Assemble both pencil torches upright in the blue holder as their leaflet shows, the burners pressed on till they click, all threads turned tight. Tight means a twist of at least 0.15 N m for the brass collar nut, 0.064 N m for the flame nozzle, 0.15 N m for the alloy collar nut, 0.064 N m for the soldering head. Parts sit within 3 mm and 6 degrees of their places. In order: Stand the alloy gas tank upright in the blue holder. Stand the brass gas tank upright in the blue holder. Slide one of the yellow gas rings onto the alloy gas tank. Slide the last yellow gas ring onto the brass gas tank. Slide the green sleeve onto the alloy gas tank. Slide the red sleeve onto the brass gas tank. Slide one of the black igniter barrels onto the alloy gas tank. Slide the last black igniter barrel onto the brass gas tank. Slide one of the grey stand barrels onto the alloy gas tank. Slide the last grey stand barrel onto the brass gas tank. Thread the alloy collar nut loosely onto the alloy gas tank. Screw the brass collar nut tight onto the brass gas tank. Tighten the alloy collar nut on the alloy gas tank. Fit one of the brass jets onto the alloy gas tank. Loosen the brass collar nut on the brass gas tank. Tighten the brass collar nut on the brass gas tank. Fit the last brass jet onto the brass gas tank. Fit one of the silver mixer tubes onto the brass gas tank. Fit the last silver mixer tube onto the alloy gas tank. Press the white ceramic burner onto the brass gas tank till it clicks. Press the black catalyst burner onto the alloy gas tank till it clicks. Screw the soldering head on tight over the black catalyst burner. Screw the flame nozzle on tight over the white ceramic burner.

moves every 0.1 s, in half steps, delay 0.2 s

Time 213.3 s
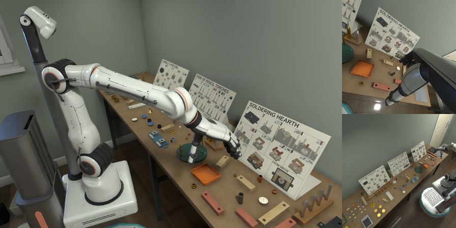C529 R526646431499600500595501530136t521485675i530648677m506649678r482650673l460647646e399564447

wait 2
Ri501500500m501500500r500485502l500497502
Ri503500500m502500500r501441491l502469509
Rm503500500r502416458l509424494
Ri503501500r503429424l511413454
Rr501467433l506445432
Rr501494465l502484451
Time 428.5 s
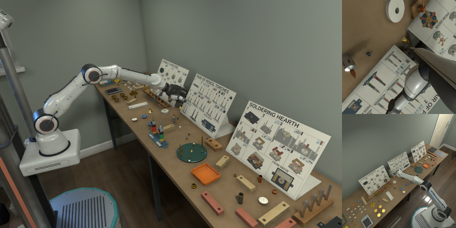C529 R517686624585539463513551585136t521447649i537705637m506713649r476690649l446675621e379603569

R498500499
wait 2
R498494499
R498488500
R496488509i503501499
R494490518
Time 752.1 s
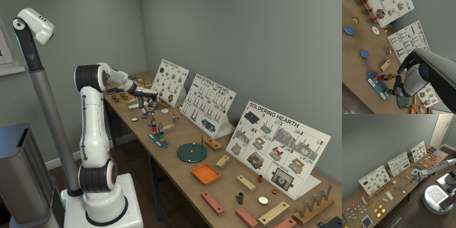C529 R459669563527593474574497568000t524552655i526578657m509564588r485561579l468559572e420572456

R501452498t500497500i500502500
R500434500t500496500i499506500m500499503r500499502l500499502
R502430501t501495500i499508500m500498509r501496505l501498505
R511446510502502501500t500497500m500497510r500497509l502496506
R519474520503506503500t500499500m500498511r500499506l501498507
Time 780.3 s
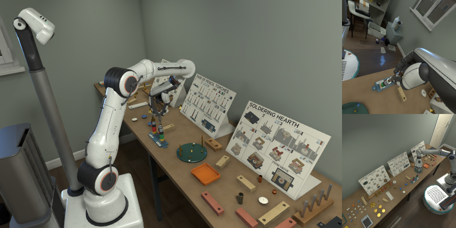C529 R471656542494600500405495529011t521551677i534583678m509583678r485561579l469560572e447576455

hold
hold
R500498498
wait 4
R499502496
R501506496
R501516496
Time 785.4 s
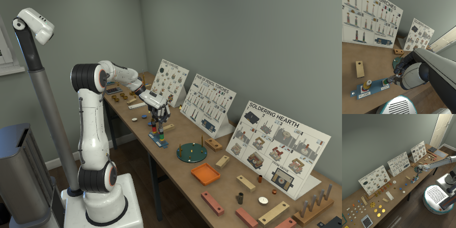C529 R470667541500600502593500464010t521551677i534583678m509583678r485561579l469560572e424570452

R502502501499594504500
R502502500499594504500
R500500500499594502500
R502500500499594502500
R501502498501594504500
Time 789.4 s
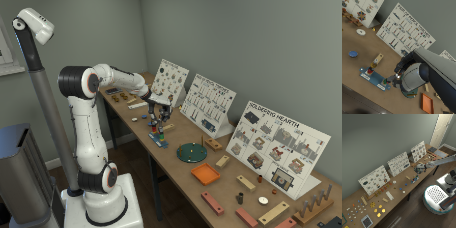C529 R471667541500600499575501566026t522543677i533590678m509590678r486557594l469556584e421563424

R503496497502460500500
R503496497502462501500
R501498498502464501500
R501498498502464501500
R501498498502464500500
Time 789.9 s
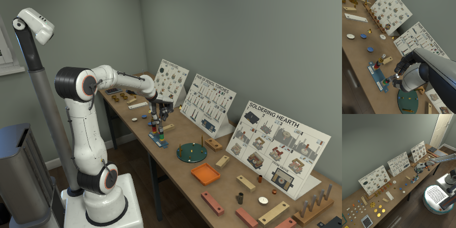C529 R471667541500600499545501589026t522543677i533590678m509590678r486557594l469556584e422563422

R501498498502464500500
R500498498500462502500
R500498500500458502500
R500496500500454502500
R500498498500450502500
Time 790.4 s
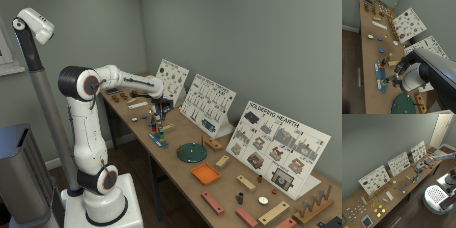C529 R471667541501600500511500599026t522543677i533590678m509590678r486557594l469556584e424564426

R500498498500442502500
R498498499500434502500
R498498500500428502500
R500500500499422502500
R500500498499426502500
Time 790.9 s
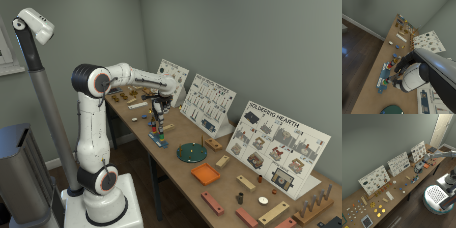C529 R470667542501600500457500590026t522543677i533590678m509590678r486557594l469556584e433566436

R500500498499446502500
R500498498499466502500
hold
hold
hold
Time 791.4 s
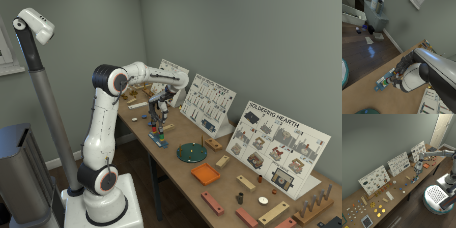C529 R470667542501600501419500559026t522543677i533590678m509590678r486557594l469556584e441571447

hold
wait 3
Rt500506499i500496500m500496500
Ri500495500
Rt500506500i500495500m500496500
Rt500504500i500495500m500495500
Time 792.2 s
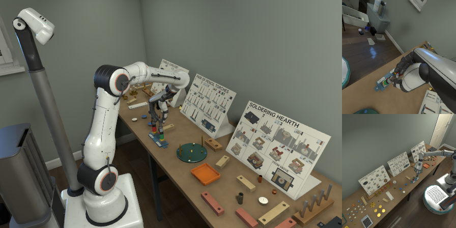C529 R470667542500600500419500558019t522547676i533587678m509587678r486557594l469556584e442571447

Rt500503500i500495500
Rt499500500i500495500m500495500
Rt500503499i500499499m500500499
Rt500507498i500499499m500499499r500500498l501500498
Rt501511497i499498499m500498499r500500496l501501496
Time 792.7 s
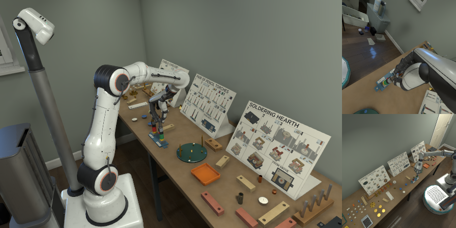C529 R470667542500600500419500558013t521548677i534581678m509582678r486557594l469556584e442571447

Rm500497499r500500496
R500498498500506500500t501508498i499495499m500496499r500500496l501501496
R500498498500522500500m499495498r500500496l501501497
R499498496500542500500r500501496l501501497
R501498496500566500500r500501496l500501497
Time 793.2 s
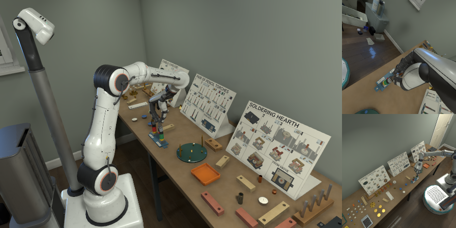C529 R470667542500600500423500564011t522551676i534582678m509583678r486557588l470557579e441570446

R501498496502578500500
R501496496503576497500r500501496l500501497
R501496496503570497500
R499496496501562498500r500501496l500501497
R499496496501554498500
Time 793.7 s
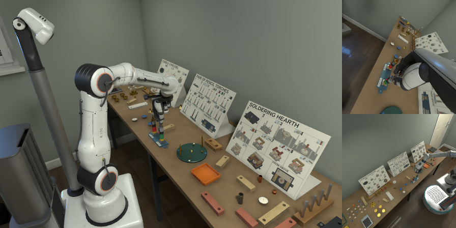C529 R471667542499600499472500596010t521550676i534581678m508583678r486558583l469559575e431565434

R500498498501548498500m500497499r499502498
R500498498501544498500
R500496498501540498500
R500496498501536498500
R500498498500534498500
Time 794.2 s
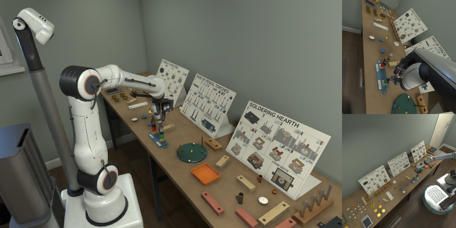C529 R471667541499600500521501598010t521550676i534581678m508583678r485560580l469559573e423564425

R500498498500536498500
R500498498500536498500
R500498498500534498500
R500498498500536498500
R499498496500542498500
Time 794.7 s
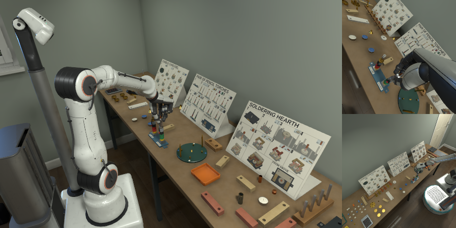C529 R471667541499600500552500585010t521551676i534581678m508583678r485560580l469559573e421563422

R499498496500544498500
R500498498500548498500
R500498498498560500500
R500498498498572500500
R500498498498582500500
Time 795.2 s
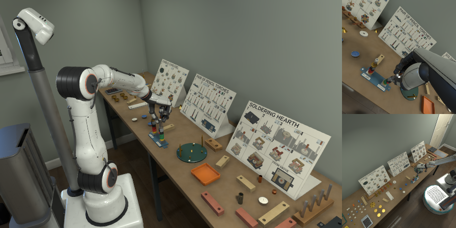C529 R471667541500600501583500556010t521551676i534581678m508583678r485560580l469559573e421563424

R498498499498588499500
R498500499496592499500
R498500500496594501500
R500502500497594503500
R498502499497594503500
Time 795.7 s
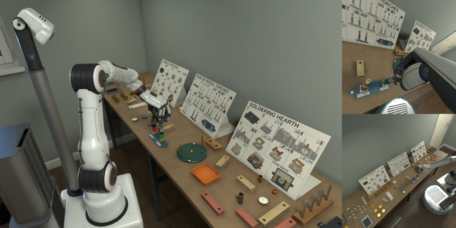C529 R471666541500600502595500468010t521551676i534581678m508583678r485560580l469559573e424568448

R498502499497594503500
R498502500499594502500
R498502500499594502500
R500502498499596502500
R500502498499594504500
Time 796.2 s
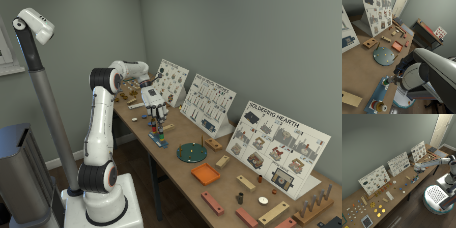C529 R470666541501600501534500406010t521551676i534581678m508583678r485560580l469559573e431581471

R498502499501594504500
R500502498501592504500
R500500498501588504500
R500500498501584504500
R500498500503580503500
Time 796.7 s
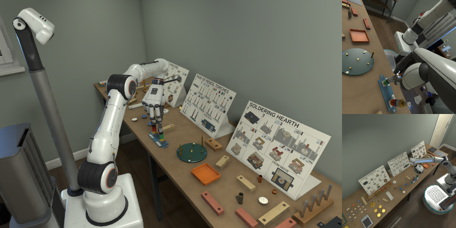C529 R470667541501600500457500410010t521551676i534581678m508583678r485560580l469559573e441589477

R500498500503570503500
R500498498503552503500
R498498499504530501500
R498498499504514501500
hold
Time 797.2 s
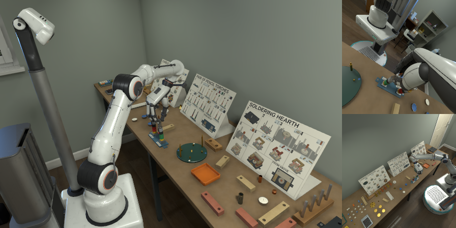C529 R470667542500600499412500452010t521551676i534581678m508583678r485560580l469559573e448588473

Rt502505499i499497499
hold
Rr500500501l501499501
hold
hold
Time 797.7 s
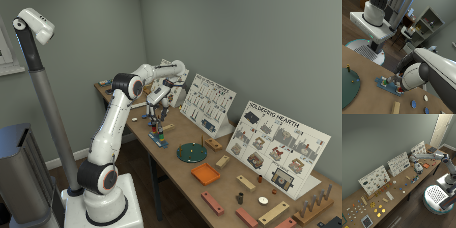C529 R470667542500600500411500455011t521550677i533581678m508583678r485560580l469559573e449587471

R499498496500482500500t501503499i500498499m500499499
R499498496500462500500t500501500i500499500m500499500r500500499l500501499
R497500497500442500500t500499500i500501500m500501500
R497498497500426498500t500498500i500502500m500502500
R497498497497416497500t500498500i500502500m500503500
R497500497497410497500t500498500i500503500m500503500
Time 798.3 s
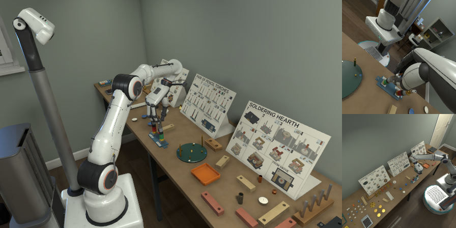C529 R470667541499600501430500428013t522549677i534582678m508583678r486560580l469560573e446589475

R498500499498406499500t500495500i500506500m500505500r500499502l501498503
R497498497497406497500r500498509l500499505
R499498496497406497500t500497500r500498508l500498506
R499496496499406496500r500499504l500499503
R499496496499406496500r500500503l502497505
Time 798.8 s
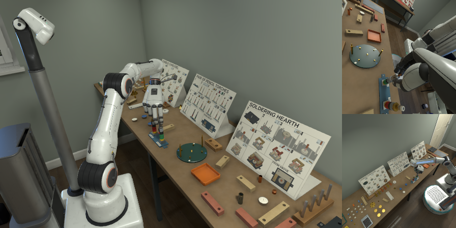C529 R470667541499600501510501400025t522543677i534589678m508589678r486558586l469558576e434584473

R499496496500404498500r500500503
R500496498500408498500l501498504
R500496498501408498500r500500503l500500503
R500496498501406498500r500500503
R499496496503404497500
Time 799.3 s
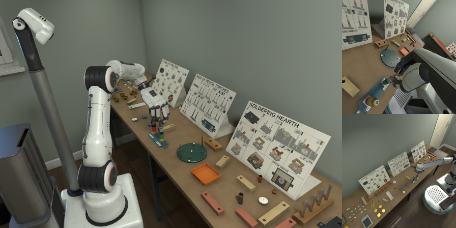C529 R471667541499600499579501438026t522543677i534589678m508590678r486558591l470555582e426574459

R500494498503406497500
R500494498502408500500
R500496498504416499500
R501496498504424499500
R500496498504432499500
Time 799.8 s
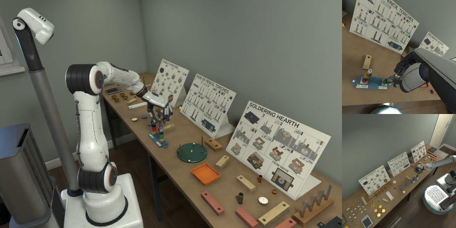C529 R471667541499600498595501532026t522543677i534589678m508590678r486558594l469555584e422564430

R501496498504442499500
R501496498504454499500
R502496500504460501500
R502496500502460501500
R501496498502462500500
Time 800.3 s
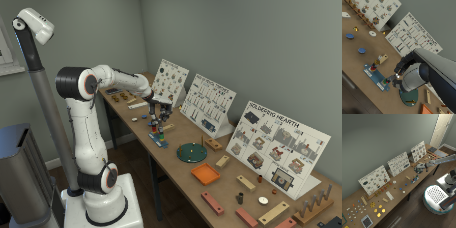C529 R471667541500600499563501577026t522543677i534589678m508590678r486558594l469555584e421563422

R501496498502464500500
R501498498502466501500
R502498500502464501500
R500498498500464502500
R500498498500462502500
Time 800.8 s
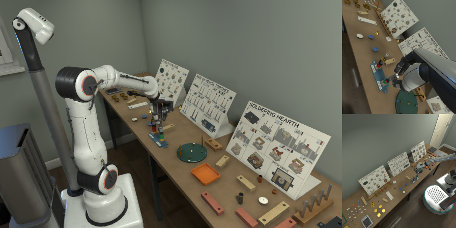C529 R471667541500600499532500595026t522543677i534589678m508590678r486558594l469555584e422563423

R500498500500458502500
R500498500502454501500
R500498500502450501500
R500498498500442502500
R498500499499434502500
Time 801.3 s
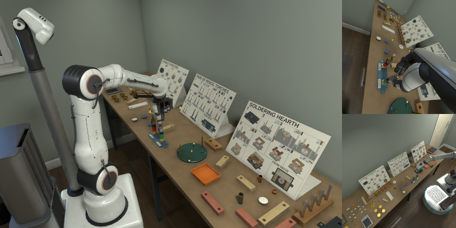C529 R471667541501600500492500600026t522543677i534589678m508590678r486558594l469555584e427564429

R498500500499428502500
R500498500500422502500
R498498499499428502500
R498500499499446502500
R500500500499466502500
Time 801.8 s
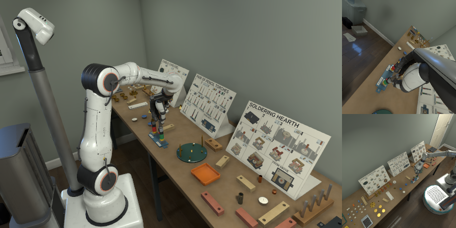C529 R470667542501600501438500578026t522543677i534589678m508590678r486558594l469555584e436568440

R500498498498484500500
hold
hold
hold
Rt500506500i500495500m501496500
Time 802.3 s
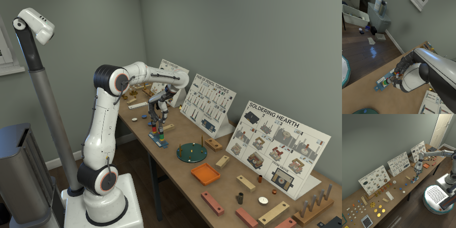C529 R470667542501600500418500557026t522543677i534589678m508590678r486558594l469555584e441571447

R500498498i500494500
Rt500506500i500494500m500495500
Rt500506500i500494500m500495500
Rt500505500i500494500m500495500
Rt500500499i500496500m500499500
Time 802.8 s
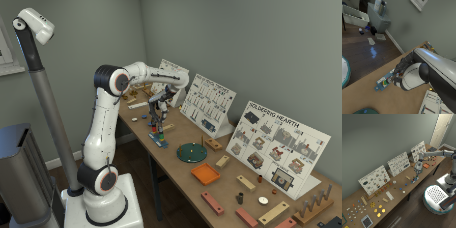C529 R470667542500600500418500558013t522549677i534583679m509584678r486558594l469555584e442571447

Rt500505498i499498499m500499499r500500499
Rt501510497i499497498m500498498r500500496l501501497
R500498498500506500500l501501496
R500498498500524500500t501507498r500500496
R501498496500544500500r500500496l501501496
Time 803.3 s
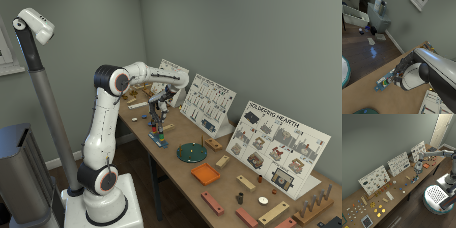C529 R470667542500600500419500559011t522551677i534581678m509584678r486558591l470556582e441571447

R501498494500566502500m499496499r500500496
R501498496502578500500t501508498i499496499r500501496l501501497
R501496496502576500500t501509498r500501496l500501497
R501496496502570500500i499495498r500501496l500501497
R501496496503564497500m500496498r500501496l500501497
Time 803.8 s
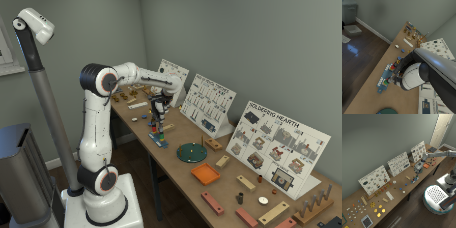C529 R471667542499600499466501594011t522551677i534581678m509583678r486558585l470557577e431565434

R499496496503556495500r499501497l500501497
R499498496501548498500
R501498498501544498500i499496499r499502498l500501498
R501496498501538498500
R500496498500536498500
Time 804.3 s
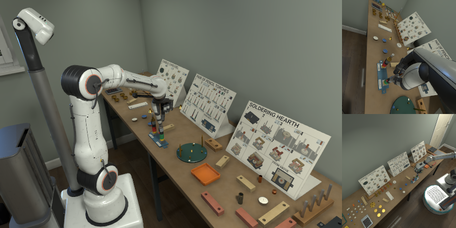C529 R471667541499600500517501599010t522551677i534581678m509583677r486559581l469559573e424564425

R500496498500536498500
R500498498500536498500
R500498498500534498500
R500498498500534498500
R500498498500538498500
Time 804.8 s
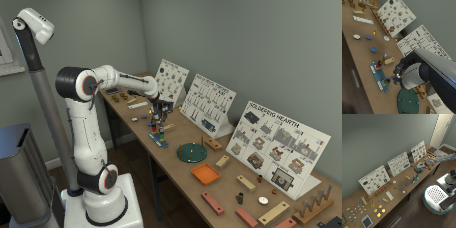C529 R471667541499600500547501588010t522551677i534581678m509583678r485561580l469560572e422563422

R500498498500542498500
R500498498500546498500
R500498498500550500500
R500498498498562500500
R500498498498574499500
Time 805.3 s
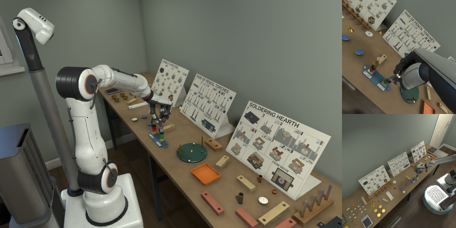C529 R471667541499600500577500564010t522551677i534581678m509583678r485561580l469560572e421563423

R498498499498584499500
R498498499498588499500
R500500498496594501500
R500500498496596501500
R498502499496594501500
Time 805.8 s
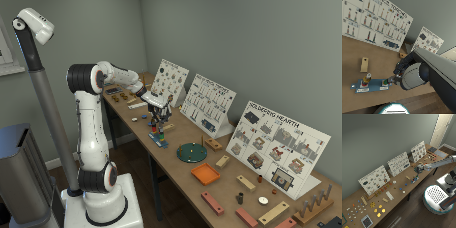C529 R471667541500600502600500493010t522551677i534581678m509583678r485561580l469560572e423566438

R498502499497594503500
R498502499497594503500
R500502500497596503500
R498502500497594503500
R500502498499594502500
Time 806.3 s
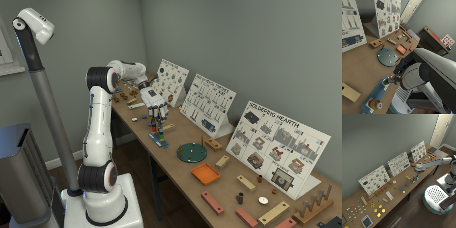C529 R470667541501600501549500413010t522551677i534581678m509583678r485561580l469560572e430579468

R500502498499594504500
R498502499501594504500
R500502500501590504500
R500500498501588504500
R500500498501586504500
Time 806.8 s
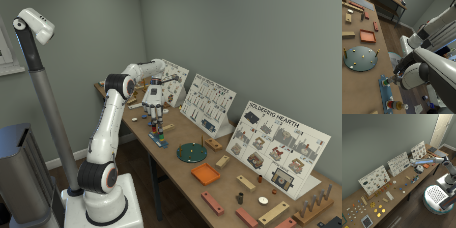C529 R470667542501600500471500404010t522551677i534581678m509583678r485561580l469560572e439589477

R500498498503580503500
R500498498502568501500
R498498499502548501500
R498498499503530503500
hold
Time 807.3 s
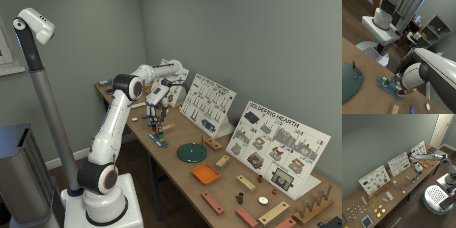C529 R470667542501600498415500447010t522551677i534581678m509583677r485561580l469560572e448589474

hold
hold
R499498496502484500500t500505498i499497499m500498499
R499498496502462500500t500501500i500499500m500499500
R498498499500442500500t500499500i500501500m500501500
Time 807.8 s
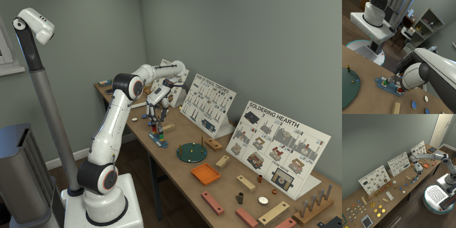C529 R470667542500600500413500451010t522551677i534581678m509583677r485561580l469560572e449588472

R498498499498428499500t500498500i500502500m500502500
R497500497498416499500t500498500i500502500m500503500
R497500497500410498500t500498500i500503500m500503500
R499498496500408498500t500494500i500507500m500506500r500499502l501498503
R499498496497406497500t499495500m500504500r501495505l500498505
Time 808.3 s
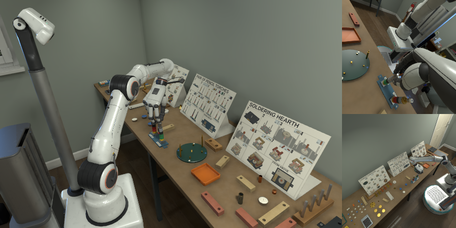C529 R470667542499600501458500409015t522548677i534583678m509586678r485561580l469560572e444590477

R499498496497406497500m500502500r500497509l501497508
R499496496499406496500r500499505l501498507
R499496496499406496500r500500504l500500504
R499496496499406496500r500500503l500500502
R500496498501404498500l501500503
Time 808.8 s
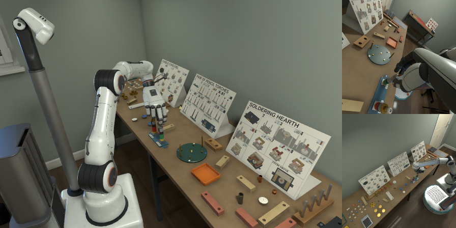C529 R470667541499600500544501410026t521543677i534590678m509590678r486557588l469556580e432582471

R500496498501406498500r500500503l501500502
R500496498501408498500r500500503l501500502
R500496498501406498500r500500503l500499502
R501496496504404499500
R500496498504408499500
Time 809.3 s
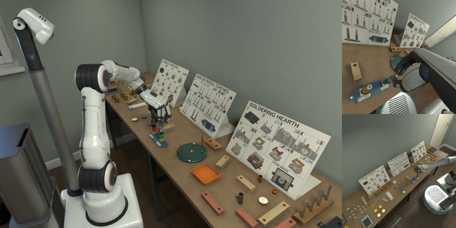C529 R471667541499600498599501488026t521543677i534590678m509590678r486557593l470556584e424567444

R500496498504414499500
R500496498504424499500
R501496498504432499500
R501496498504444499500
R502496500504452501500
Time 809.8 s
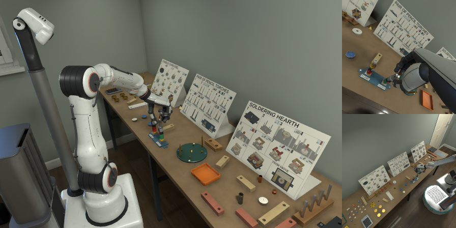C529 R471668541499600498582502557026t521543677i534590678m509590678r486557594l469555585e422564427

R502496500504456501500
R504496499502460500500
R501496498502464500500
R501496498502464501500
R501498498502464501500
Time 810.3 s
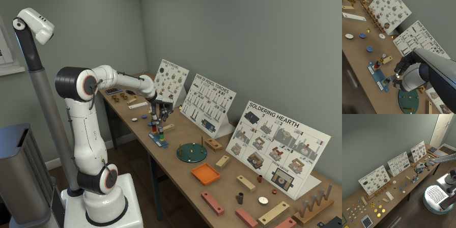C529 R471667541500600499550501586026t521543677i534590678m509590678r486557594l469555585e421563422

R502498500502466501500
R502498500500464500500
R500498498500462500500
R500498498502456501500
R500498498502454501500
